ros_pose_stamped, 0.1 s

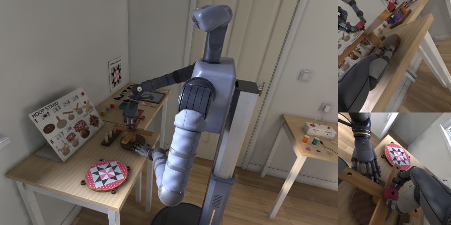R 449 -117 984, 0 0 -100, 0 100 0, 29, tips 14 24 124, 24 68 125, 5 67 125, -10 43 56, -22 42 51. L 331 -35 824, 23 -19 -95, -73 61 -30, 31, tips 56 -104 74, 27 -144 95, 4 -156 99, -18 -146 96, -40 -124 84. Base. Camera 23 831 1650, 19 -86 -48, -96 -26 8
right_pose: {position: {x: 0.4492, y: -0.1174, z: 0.9838}, orientation: {x: 0.000, y: 1.000, z: 0.000, w: 0.000}}
right_gripper: {position: 0.0289}
right_thumb: {thumb_x: 0.0145, thumb_y: 0.0236, thumb_z: 0.1242}
right_index: {index_x: 0.0237, index_y: 0.0680, index_z: 0.1254}
right_middle: {middle_x: 0.0054, middle_y: 0.0670, middle_z: 0.1250}
right_ring: {ring_x: -0.0101, ring_y: 0.0433, ring_z: 0.0555}
right_little: {little_x: -0.0219, little_y: 0.0419, little_z: 0.0508}
left_pose: {position: {x: 0.3315, y: -0.0349, z: 0.8240}, orientation: {x: -0.420, y: 0.895, z: -0.136, w: 0.066}}
left_gripper: {position: 0.0314}
left_thumb: {thumb_x: 0.0558, thumb_y: -0.1036, thumb_z: 0.0740}
left_index: {index_x: 0.0268, index_y: -0.1444, index_z: 0.0952}
left_middle: {middle_x: 0.0041, middle_y: -0.1556, middle_z: 0.0992}
left_ring: {ring_x: -0.0178, ring_y: -0.1463, ring_z: 0.0958}
left_little: {little_x: -0.0399, little_y: -0.1238, little_z: 0.0845}
base: {forward: 0.0000, left: 0.0000, turn_left: 0.000}

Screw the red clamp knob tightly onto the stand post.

right_pose: {position: {x: 0.4503, y: -0.1176, z: 0.9816}, orientation: {x: 0.000, y: 1.000, z: 0.000, w: 0.000}}
right_gripper: {position: 0.0143}
right_thumb: {thumb_x: 0.0165, thumb_y: 0.0376, thumb_z: 0.1213}
right_index: {index_x: 0.0226, index_y: 0.0607, index_z: 0.1238}
right_middle: {middle_x: 0.0064, middle_y: 0.0590, middle_z: 0.1220}
right_ring: {ring_x: -0.0105, ring_y: 0.0427, ring_z: 0.0557}
right_little: {little_x: -0.0214, little_y: 0.0415, little_z: 0.0512}
left_pose: {position: {x: 0.3302, y: -0.0340, z: 0.8198}, orientation: {x: -0.420, y: 0.897, z: -0.125, w: 0.061}}
left_gripper: {position: 0.0162}
left_thumb: {thumb_x: 0.0561, thumb_y: -0.1035, thumb_z: 0.0741}
left_index: {index_x: 0.0268, index_y: -0.1414, index_z: 0.0992}
left_middle: {middle_x: 0.0041, middle_y: -0.1496, middle_z: 0.1062}
left_ring: {ring_x: -0.0178, ring_y: -0.1433, ring_z: 0.0988}
left_little: {little_x: -0.0401, little_y: -0.1248, little_z: 0.0836}
base: {forward: 0.0001, left: 0.0000, turn_left: 0.000}
